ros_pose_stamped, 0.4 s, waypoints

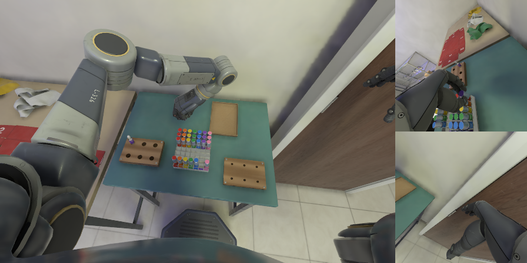R 451 -421 1210, 0 0 -100, 100 0 0, 96, tips 15 -12 123, 21 106 124, 4 106 125, -13 107 122, -28 104 102. L 494 102 1000, -3 5 -100, 32 -95 -6, 8, tips 15 -36 124, 24 -60 125, 7 -59 125, -11 -43 56, -22 -42 51. Base. Head 7 59. Camera 101 5 1546, 51 6 -86, 12 -99 0
right_pose: {position: {x: 0.4514, y: -0.4212, z: 1.2101}, orientation: {x: -0.707, y: -0.707, z: 0.000, w: 0.001}}
right_gripper: {position: 0.0960}
right_thumb: {thumb_x: 0.0149, thumb_y: -0.0120, thumb_z: 0.1231}
right_index: {index_x: 0.0211, index_y: 0.1056, index_z: 0.1242}
right_middle: {middle_x: 0.0039, middle_y: 0.1063, middle_z: 0.1253}
right_ring: {ring_x: -0.0125, ring_y: 0.1067, ring_z: 0.1216}
right_little: {little_x: -0.0281, little_y: 0.1044, little_z: 0.1022}
left_pose: {position: {x: 0.4943, y: 0.1021, z: 0.9999}, orientation: {x: -0.986, y: -0.162, z: 0.013, w: 0.027}}
left_gripper: {position: 0.0084}
left_thumb: {thumb_x: 0.0152, thumb_y: -0.0360, thumb_z: 0.1238}
left_index: {index_x: 0.0241, index_y: -0.0602, index_z: 0.1250}
left_middle: {middle_x: 0.0065, middle_y: -0.0586, middle_z: 0.1250}
left_ring: {ring_x: -0.0105, ring_y: -0.0434, ring_z: 0.0555}
left_little: {little_x: -0.0220, little_y: -0.0417, little_z: 0.0508}
base: {forward: 0.0000, left: 0.0000, turn_left: 0.000}
head: {pan: 0.118, tilt: 1.028}

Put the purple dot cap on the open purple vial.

right_pose: {position: {x: 0.4515, y: -0.4207, z: 1.2103}, orientation: {x: -0.707, y: -0.707, z: 0.000, w: 0.001}}
left_pose: {position: {x: 0.4744, y: 0.1566, z: 0.9994}, orientation: {x: -0.827, y: -0.561, z: 0.002, w: 0.041}}
left_gripper: {position: 0.0000}
left_thumb: {thumb_x: 0.0175, thumb_y: -0.0539, thumb_z: 0.1171}
left_index: {index_x: 0.0221, index_y: -0.0506, index_z: 0.1215}
left_middle: {middle_x: 0.0060, middle_y: -0.0499, middle_z: 0.1211}
left_ring: {ring_x: -0.0108, ring_y: -0.0437, ring_z: 0.0553}
left_little: {little_x: -0.0216, little_y: -0.0416, little_z: 0.0508}
base: {forward: 0.0000, left: 0.0001, turn_left: 0.000}
